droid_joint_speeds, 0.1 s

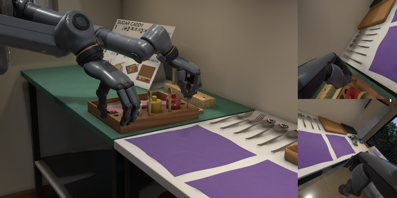R joints 103 136 -122 140 48 -61 76, 412 -489 956, 0 -1 -100, 76 -65 0, 55, tips 16 11 124, 27 82 125, 6 83 125, -16 83 121. L joints 76 3 -67 54 33 -71 62, 701 -131 895, 7 10 -99, -99 10 -6, 0, tips 17 -40 123, 24 -52 124, 6 -57 124, -14 -43 56. Torso joints 599. Base. Camera 294 -1378 1264, 20 94 -29, 98 -21 2

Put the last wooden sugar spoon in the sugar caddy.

[0.00, 0.00, 0.00, 0.00, 0.00, 0.00, 0.00, 0.42, 0.000, 0.000, 0.000, 0.000, 0.000, 0.000, 0.000, 0.000, 0.000, 0.000, 0.000, 0.000, -0.01, -0.02, -0.01, -0.03, -0.01, 0.03, 0.01, 1.00, 0.000, 0.000, 0.000, 0.000, 0.000, 0.000, 0.000, 0.000, 0.000, 0.000, 0.000, 0.000, 0.000, 0.000, 0.000, 0.00]
